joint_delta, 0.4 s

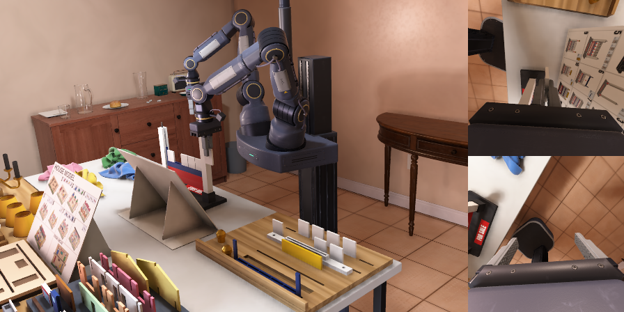R joints 3 -6 -30 119 -24 56 10, 269 -411 297, 0 0 -100, -52 -85 0, 110. L joints 28 29 46 114 133 -61 155, 399 184 250, 0 0 -100, 94 34 0, 5. Torso joints 586. Base. Camera 865 1778 737, -32 -90 -29, -93 35 -7

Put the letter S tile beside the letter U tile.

R500501499501501498499500 L335602489388486433615495 T501 B500500500
